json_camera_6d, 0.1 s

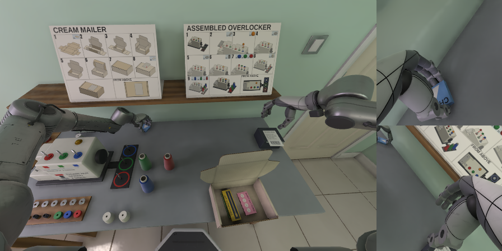R 361 -22 569, -4 65 76, -47 -68 56, 60, tips 12 13 134, 25 89 135, 7 89 136, -11 90 131. L -289 15 916, 2 66 75, -44 68 -59, 47, tips 13 -19 134, 25 -82 135, 7 -82 136, -11 -82 131. Base. Head 0 46. Camera 1448, 0 -69 -72
{"right": {"position": [0.361, -0.022, 0.569], "rotation": [-0.884, 0.332, -0.328, -0.465, -0.683, 0.564], "gripper": 0.060, "thumb": [0.012, 0.013, 0.134], "index": [0.025, 0.089, 0.135], "middle": [0.007, 0.089, 0.136], "ring": [-0.011, 0.090, 0.131]}, "left": {"position": [-0.289, 0.015, 0.916], "rotation": [0.899, 0.316, -0.302, -0.437, 0.678, -0.591], "gripper": 0.047, "thumb": [0.013, -0.019, 0.134], "index": [0.025, -0.082, 0.135], "middle": [0.007, -0.082, 0.136], "ring": [-0.011, -0.082, 0.131]}, "base": [0.000, 0.000, 0.000], "head": [0.002, 0.801]}

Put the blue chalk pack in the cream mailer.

{"right": {"position": [0.361, -0.022, 0.569], "rotation": [-0.885, 0.332, -0.328, -0.465, -0.684, 0.563], "gripper": 0.060, "thumb": [0.013, 0.013, 0.134], "index": [0.025, 0.089, 0.135], "middle": [0.007, 0.089, 0.136], "ring": [-0.011, 0.090, 0.131]}, "left": {"position": [-0.278, 0.021, 0.891], "rotation": [0.899, 0.313, -0.305, -0.433, 0.738, -0.517], "gripper": 0.032, "thumb": [0.014, -0.036, 0.132], "index": [0.025, -0.073, 0.134], "middle": [0.007, -0.077, 0.134], "ring": [-0.011, -0.080, 0.131]}, "base": [0.000, 0.000, 0.000], "head": [0.002, 0.801]}
